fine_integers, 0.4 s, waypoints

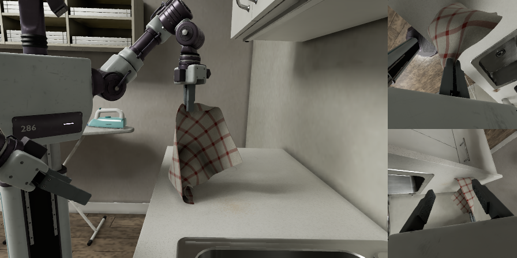R 431 -57 148, 0 77 -64, -100 0 0, 85. L 380 309 261, 7 -7 -99, 98 -19 9, 3. Camera 920 -232 376, -68 71 -21, 72 69 3
43057,-5725,14794,-16984,17068,7915,8457,38016,30866,26147,23540,19273,217,257

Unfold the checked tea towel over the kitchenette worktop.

43438,-5035,13966,-16987,17077,7901,8456,40009,25161,32887,23479,19674,73,0
